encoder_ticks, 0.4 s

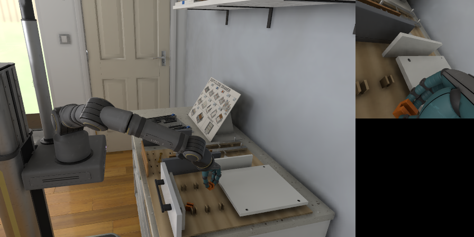R joints 64 65 50 66 -13 46 -63, 561 -248 68, 0 0 -100, 88 48 0, 16, tips 14 24 104, 19 54 105, 5 53 105. Torso joints 496. Base. Camera 269 -963 627, 21 90 -37, 98 -22 2
2772,2790,2619,2801,1897,2567,1330,16,14,24,104,19,54,105,5,53,105,496,0,0,2048

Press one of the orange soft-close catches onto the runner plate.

2793,2673,2654,2919,1907,2544,1415,2,14,45,97,18,43,101,4,42,100,496,0,0,2048
